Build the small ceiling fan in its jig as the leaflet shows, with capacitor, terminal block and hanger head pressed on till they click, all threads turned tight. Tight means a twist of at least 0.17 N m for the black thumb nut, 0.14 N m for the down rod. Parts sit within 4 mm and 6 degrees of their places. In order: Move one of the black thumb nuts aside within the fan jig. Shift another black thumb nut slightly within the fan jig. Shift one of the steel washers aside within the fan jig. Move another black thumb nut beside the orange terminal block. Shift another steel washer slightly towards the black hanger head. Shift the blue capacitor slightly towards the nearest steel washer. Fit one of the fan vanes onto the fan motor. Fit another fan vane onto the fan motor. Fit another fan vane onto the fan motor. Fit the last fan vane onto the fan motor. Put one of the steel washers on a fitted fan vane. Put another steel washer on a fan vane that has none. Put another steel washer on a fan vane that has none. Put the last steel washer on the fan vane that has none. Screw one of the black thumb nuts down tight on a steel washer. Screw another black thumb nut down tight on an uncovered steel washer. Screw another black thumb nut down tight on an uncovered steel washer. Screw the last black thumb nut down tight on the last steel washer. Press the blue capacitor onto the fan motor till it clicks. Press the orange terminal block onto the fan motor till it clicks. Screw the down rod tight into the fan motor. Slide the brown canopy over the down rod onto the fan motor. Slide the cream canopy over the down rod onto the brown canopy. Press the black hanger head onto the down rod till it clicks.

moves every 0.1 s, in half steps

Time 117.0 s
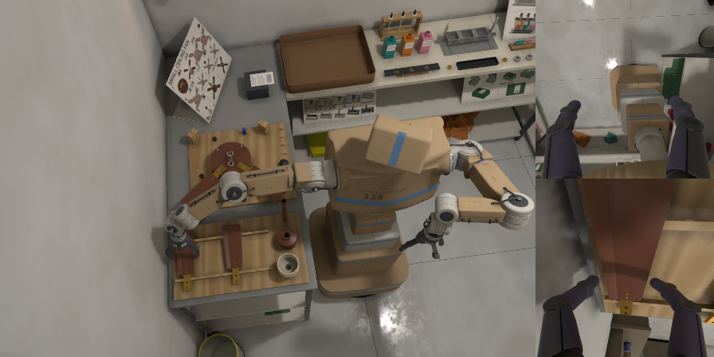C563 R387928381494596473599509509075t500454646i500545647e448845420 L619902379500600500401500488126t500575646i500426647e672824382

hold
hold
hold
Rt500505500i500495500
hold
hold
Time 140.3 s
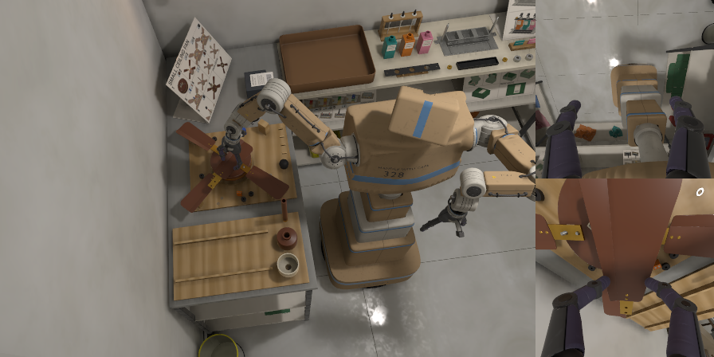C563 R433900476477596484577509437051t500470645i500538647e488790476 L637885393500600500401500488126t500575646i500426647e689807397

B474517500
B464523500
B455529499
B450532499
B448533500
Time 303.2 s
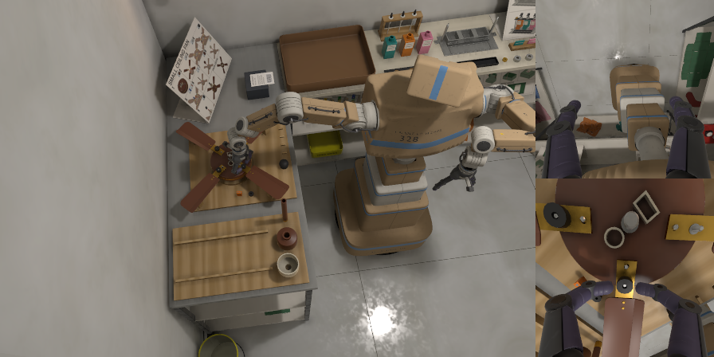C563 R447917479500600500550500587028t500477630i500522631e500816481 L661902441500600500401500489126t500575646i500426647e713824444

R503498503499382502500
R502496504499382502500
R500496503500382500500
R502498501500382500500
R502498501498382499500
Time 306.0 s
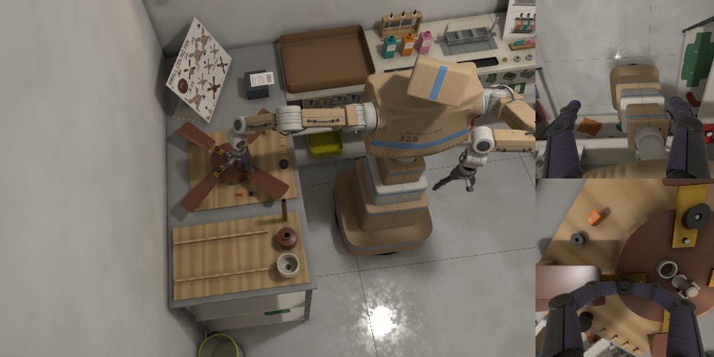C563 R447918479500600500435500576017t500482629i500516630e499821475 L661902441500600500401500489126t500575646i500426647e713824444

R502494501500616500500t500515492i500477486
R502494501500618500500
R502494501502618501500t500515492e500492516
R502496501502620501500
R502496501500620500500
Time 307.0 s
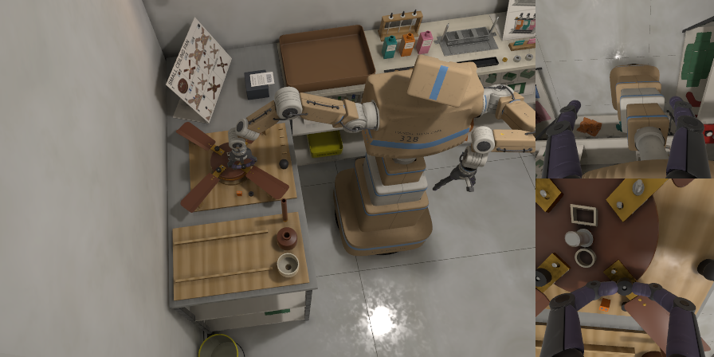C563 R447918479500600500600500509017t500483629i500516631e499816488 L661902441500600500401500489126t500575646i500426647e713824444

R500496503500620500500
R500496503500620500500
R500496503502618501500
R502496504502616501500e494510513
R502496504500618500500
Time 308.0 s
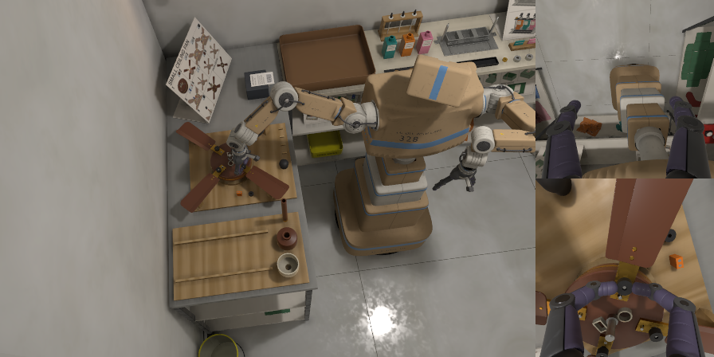C563 R447918479500600500449500414017t500483630i500516631e495823501 L661902441500600500401500489126t500575646i500426647e713824444

R503494503500620500500
R503494503500616500500
R503494503500618500500e492522503
R503494503500614500500
R503494503500586500500
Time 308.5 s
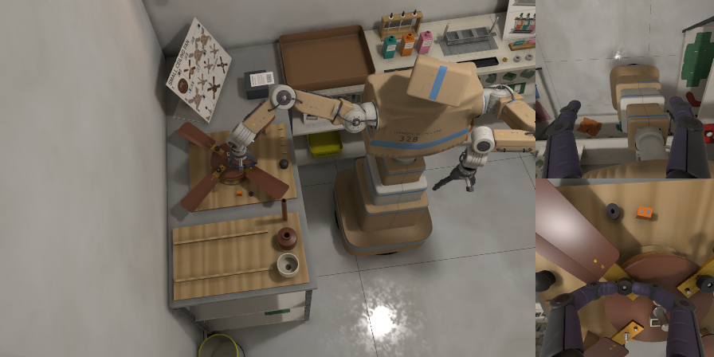C563 R447918479500600500400500506017t500483630i500516631e493829504 L661902441500600500401500489126t500575646i500426647e713825444

R503494503500552500500
R503494503500526500500t500513492i500478485
Rt500509495i500483490
Rt500506497i500488494
hold
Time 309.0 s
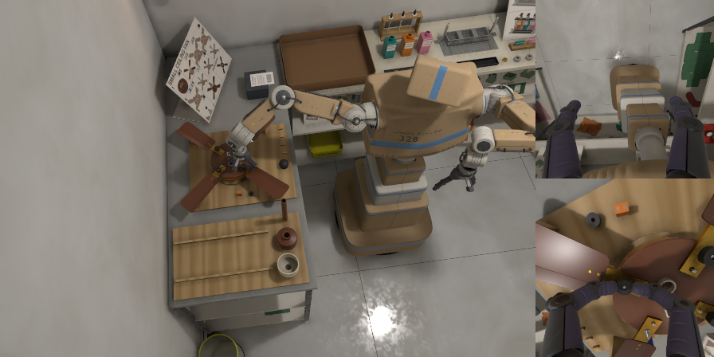C563 R447918479500600500405500531017t500482630i500516631e493830505 L661902441500600500401500489126t500575646i500426647e713824444

hold
Ri500488493
R503496500
R503494500t500507496i500487492
hold
Ri500488493
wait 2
R504494501t500503498i500493497
R504492501499498502500t500499500i500499500
R504490501499488502500t500498500i500502500
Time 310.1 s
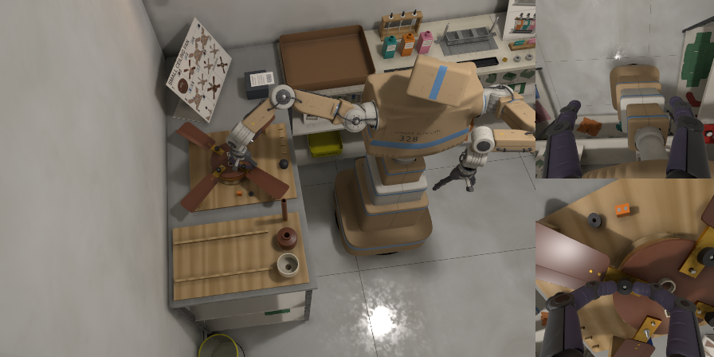C563 R447918479500600500404500529020t500481630i500518632e493830505 L661902441500600500401500489126t500575646i500426647e713825444

R503488503500474500500t500496500i500503499
R503492503500452500500t500496500i500503499
R500496503500428500500
R500498503500404500500i500502500
R503498503500390500500
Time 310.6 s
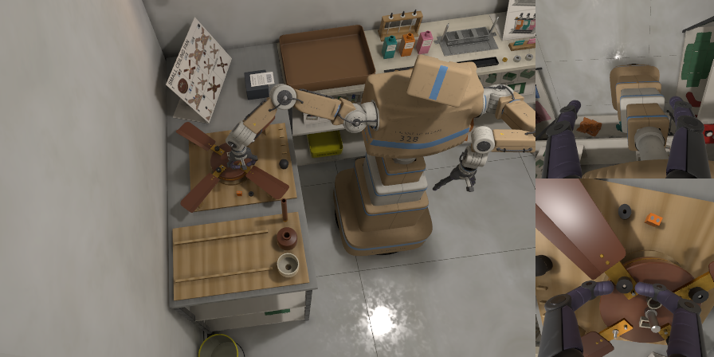C563 R447917479500600500406500467028t500477630i500522631e494827503 L661902441500600500401500489126t500575646i500426647e713824444

R503498503499382502500i500501499
R503496503499380502500e509474481
R502496504500380500500
R503496503500382500500
R502498501498382499500
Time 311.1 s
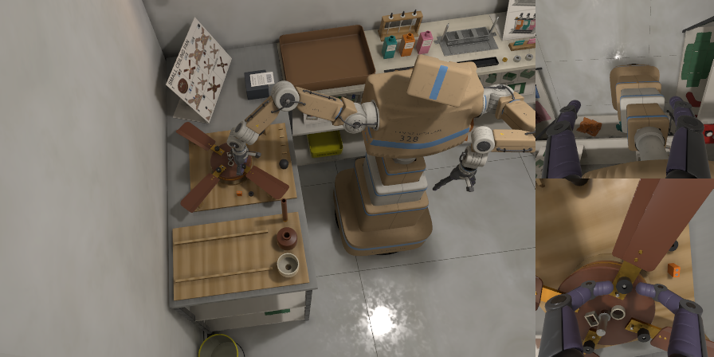C563 R447917479500600500486500401029t500477630i500522630e496820499 L661902441500600500401500489126t500575646i500426647e713824444

R500498503500382500500
R502496501499380502500
R503496503499380502500
R502496504500382500500
R502498501500384500500
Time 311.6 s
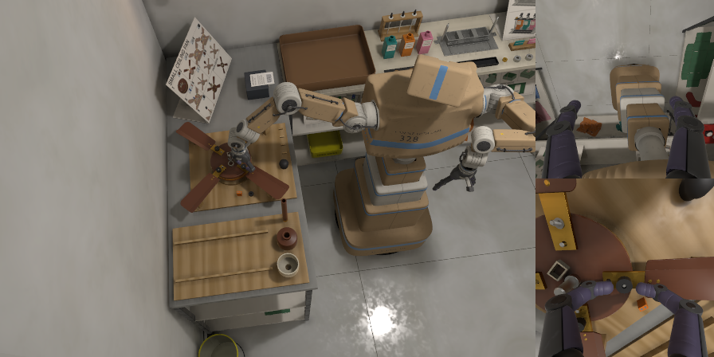C563 R447917479500600500583500444029t500477630i500522630e498817493 L661902441500600500401500489126t500575646i500426647e713824444

R502498501499384502500
R503498503499386502500
R502500504500406500500e501502472
R500502503500434500500
R502502501500468500500
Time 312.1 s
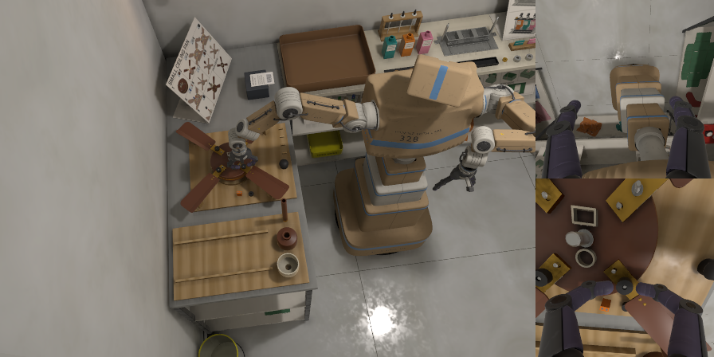C563 R447918479500600500598500522029t500477630i500522630e499816487 L661902441500600500401500489126t500575646i500426647e713824444

hold
R503496503
R502496504499500502500
hold
R502496501
Rt500505500i500495500
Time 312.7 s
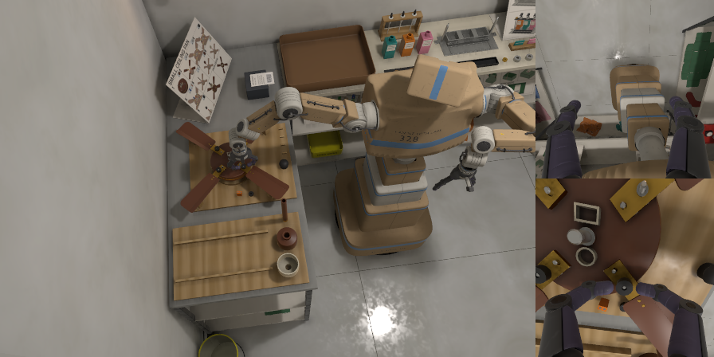C563 R447918479500600500597500524029t500477630i500522630e499816487 L661902441500600500401500489126t500575646i500426647e713824444

R502496501498504499500
R503496503498508499500t500505500i500495500
R503498503500516500500i500495500
R503498503500526500500t500497500i500495500
R503498503500548500500t500501498i500496498
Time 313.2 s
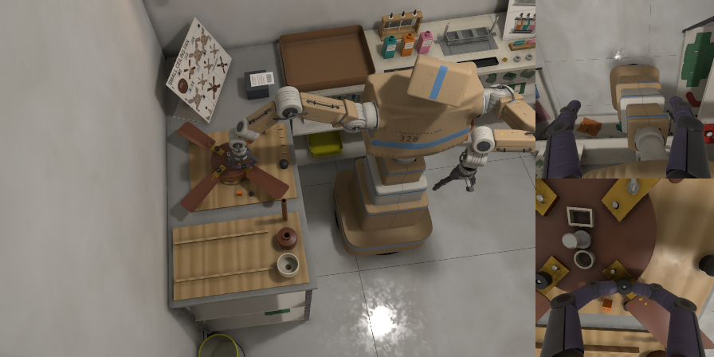C563 R447918479500600500599500512019t500481630i500516631e499816488 L661902441500600500401500489126t500575646i500426647e713824444

R500498503500572500500t500508495i500488493
R500496500500594500500t500514492i500481487
R502496501500610500500t500514492i500479486
R502496501500616500500t500515492i500477486
R502494501500614500500
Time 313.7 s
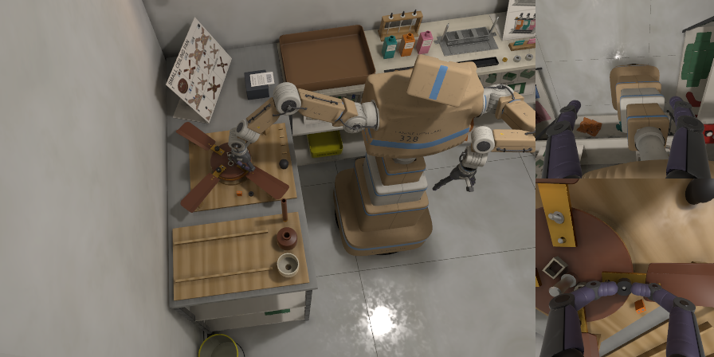C563 R447919479500600500573500432016t500483629i500515630e498817494 L661902441500600500401500489126t500575646i500426647e713824444

R502496501500596500500i500477485
R503496503500572500500
R503496503500560500500
R503496503500558500500
R503496503500558500500
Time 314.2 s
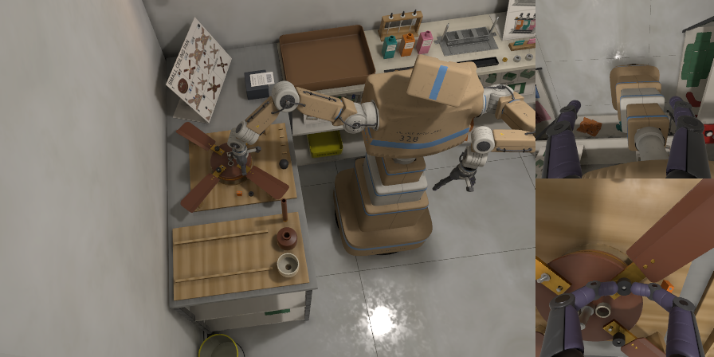C563 R447918479500600500511500401016t500483629i500515630e497820498 L661902441500600500401500489126t500575646i500426647e713824444

R503496503500560500500
R503496503498560499500e494510500
R503496503498558499500
R503496503500560500500
R503496503500558500500
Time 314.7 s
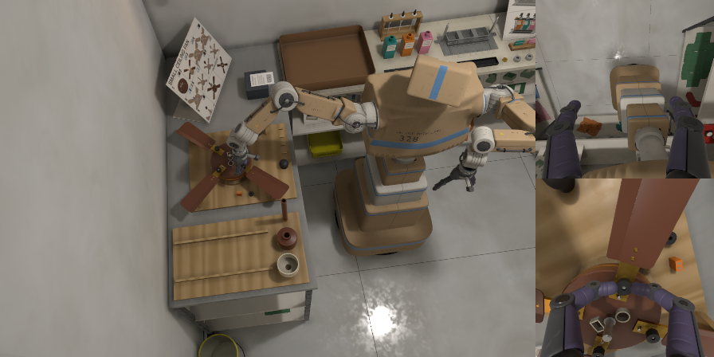C563 R447918479500600500457500410016t500483630i500515630e496822500 L661902441500600500401500489126t500575646i500426647e713824444

R503496503500544500500
R503496503500528500500
R503496503500522500500
R503496503500520500500
R503496503500496500500
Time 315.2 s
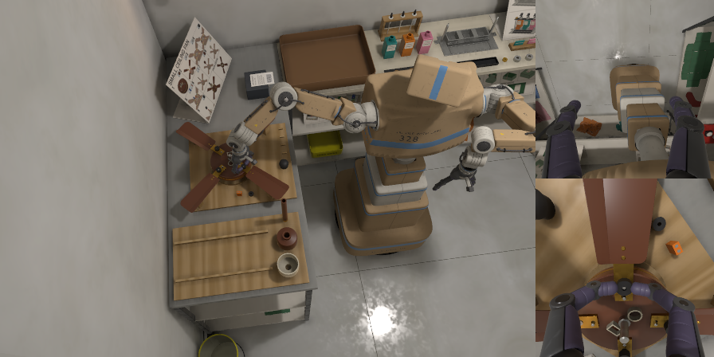C563 R447918479500600500434500425016t500483630i500516631e495824501 L661902441500600500401500489126t500575646i500426647e713824444

hold
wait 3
Rt500511494i500482489
R503494503t500503499i500494498
Rt500499500i500501500
R503490503t500496500i500503500
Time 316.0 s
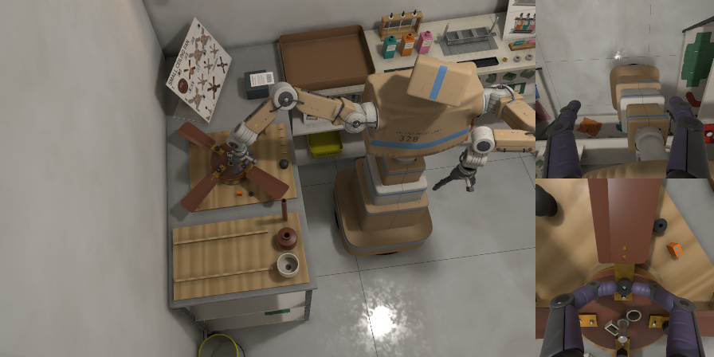C563 R447918479500600500437500422019t500482630i500517631e495823501 L661902441500600500401500489126t500575646i500426647e713824444

R502476501t500494500i500506499
R502464501500494500500t500492500i500509499
R503466497500474500500t500495500i500507500
R504474493500448500500t500498500
R506482487500420500500i500501500
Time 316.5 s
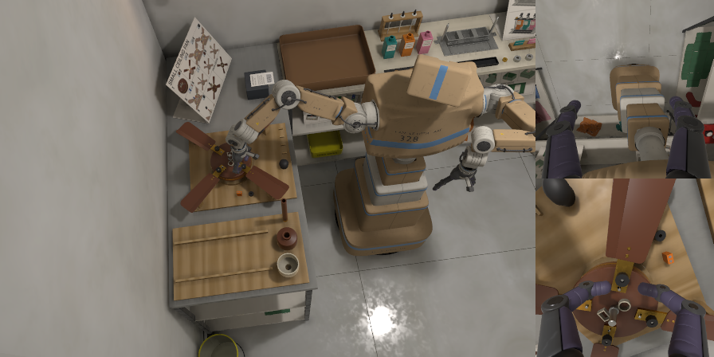C563 R447911477500600500461500408034t500474630i500525631e497819499 L661902441500600500401500489126t500575646i500426647e713824444

R508486485500400500500
R510488482500388500500
R509490481499388502500
R507492482498390499500
R507494482500388500500
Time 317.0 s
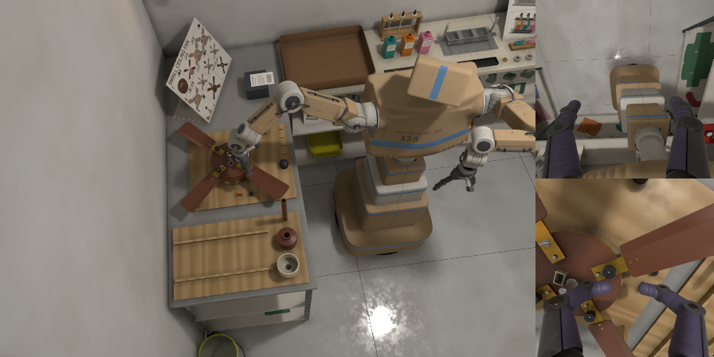C563 R449909472500600501558500419034t500474630i500525631e500814493 L661902441500600500401500489126t500575646i500426647e713824444

R507494482499386502500
R509496484500388500500e512488462
R507496482500386500500e511492460
R509496481498388499500e510496464
R507498482498390499500
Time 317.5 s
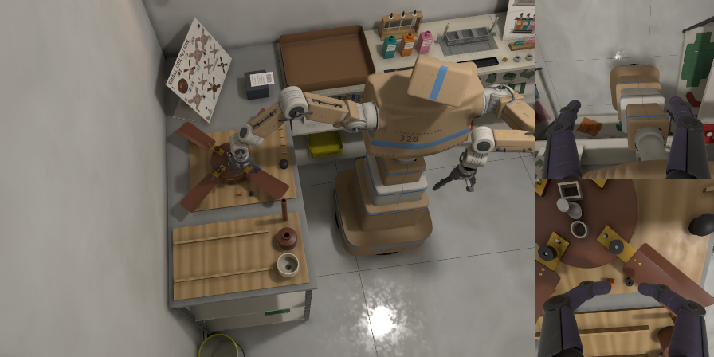C563 R451909466500600501600500509034t500474630i500525631e503811483 L661902441500600500401500489126t500575646i500426647e713824444

R509500484499388502500
R507500482499388502500
R507498482500388500500
R507500482498388499500
R507502482498388499500
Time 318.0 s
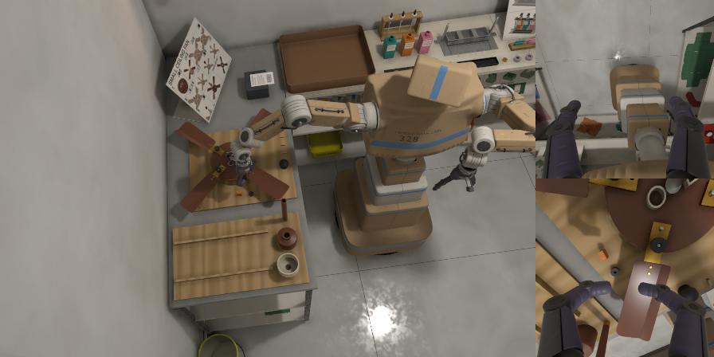C563 R452910461500600501542500591034t500474630i500525631e506811474 L661902441500600500401500489126t500575646i500426647e713824444

R507504482499386502500
R507506482499388502500
R507508482498390499500
R507512482498390499500
R509520484500400500500
